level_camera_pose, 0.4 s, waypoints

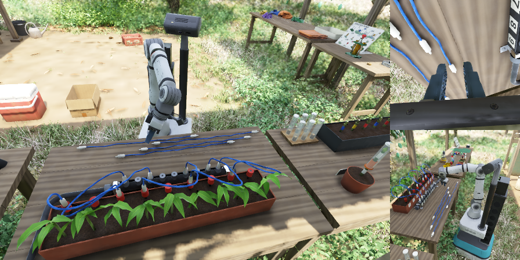R -166 603 650, -42 89 -16, 0 -18 -98, 23. Base. Camera 726, 4 64 77, 100 -6 0
R459651413458589484500482402023 B500500500

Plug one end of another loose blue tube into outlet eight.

R436664414434573483521496402023
